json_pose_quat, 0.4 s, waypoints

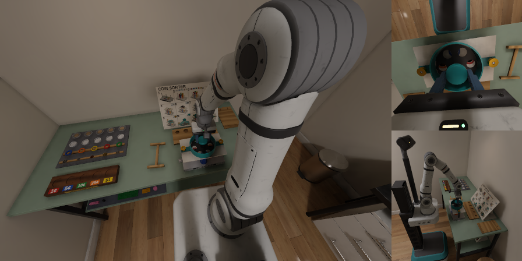R 393 46 184, -1 0 -100, -2 100 0, 50. Base. Camera -1 139 748, 63 -9 -77, -14 -99 0
{"arm": {"position": [0.393, 0.046, 0.184], "rotation": [0.003, 0.012, -1.000, 0.000], "gripper": 0.050}, "base": [0.000, 0.000, 0.000]}

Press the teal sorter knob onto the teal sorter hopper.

{"arm": {"position": [0.393, 0.046, 0.175], "rotation": [0.004, 0.012, -1.000, -0.002], "gripper": 0.041}}
